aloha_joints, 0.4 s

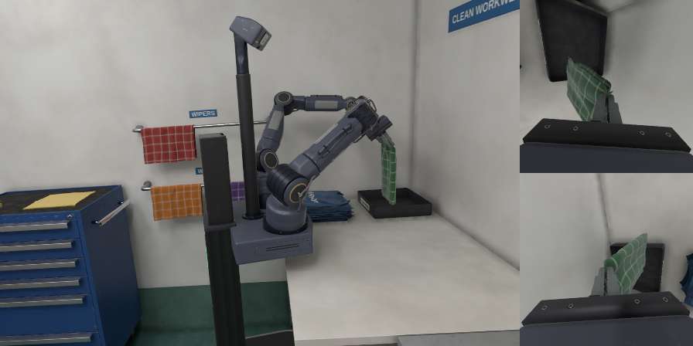R joints -20 61 50 59 -88 79 -10, 620 109 1172, 62 -3 -78, -75 25 -61, 3. L joints 27 31 45 78 -45 48 -80, 647 233 1174, 60 -16 -78, 77 -15 62, 4. Torso joints 578. Base. Camera -220 -1260 1420, 18 96 -22, 98 -19 -7
[0.468, 0.546, 0.781, 1.362, -0.790, 0.830, -1.398, 0.03, -0.355, 1.057, 0.875, 1.023, -1.538, 1.385, -0.168, 0.03, 0.578, 0.000, 0.000, 0.000]

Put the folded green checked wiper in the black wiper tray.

[0.474, 0.538, 0.784, 1.372, -0.787, 0.824, -1.397, 0.00, -0.355, 1.051, 0.875, 1.033, -1.539, 1.387, -0.162, 0.01, 0.578, 0.058, -0.029, 0.189]
